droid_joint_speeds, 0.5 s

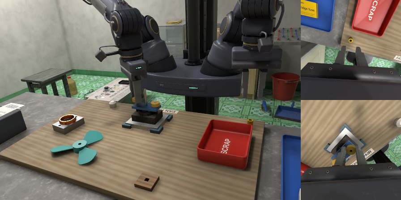R joints 0 48 38 95 -50 66 -79, 457 -33 102, 0 0 -100, -66 -75 0, 24. L joints 26 17 21 112 -33 54 -156, 399 292 125, 1 0 -100, 18 -98 0, 26. Torso joints 541. Base. Camera 1042 336 386, -80 -44 -40, -44 89 -9

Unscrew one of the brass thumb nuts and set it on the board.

[0.32, -0.29, 0.13, 0.26, 0.06, -0.01, -0.47, 0.88, -0.53, 0.25, 0.03, -0.11, 0.00, 0.07, 1.05, 0.71, 0.000, 0.000, 0.000, 0.000]
